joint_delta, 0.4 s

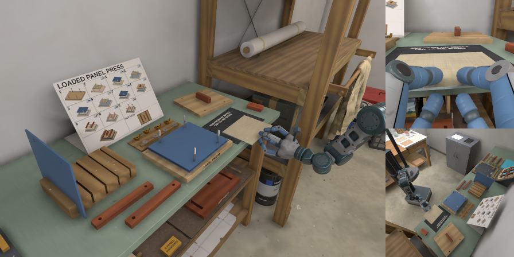R joints 63 -11 68 99 -57 -68 80, 615 -528 3, 83 -55 0, -39 -59 -71, 31, tips 0 -25 158, 25 0 157, 0 25 157, -25 0 157. Torso joints 545. Base. Camera 740 505 666, 16 -83 -54, -98 -21 2

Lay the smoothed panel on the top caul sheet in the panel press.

R458548498481538517541483t500510500i491500500m500491500r509500500 B500500500
